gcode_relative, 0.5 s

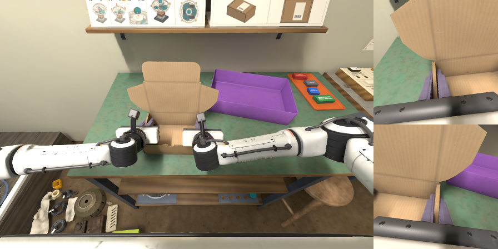R 529 -55 31, 83 -2 -55, -3 -100 0, 9. L 536 155 41, 84 -1 -55, -1 -100 1, 11. Base. Head 0 52. Camera 144 0 516, 62 0 -78, 0 -100 0

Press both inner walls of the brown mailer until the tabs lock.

T1 G91 G1 X0.0 Y0.0 Z0.0 A0.0 B0.0 C0.0 S8.5
T2 G91 G1 X-1.9 Y-0.1 Z-0.5 A0.3 B-0.2 C-1.1 S7.0
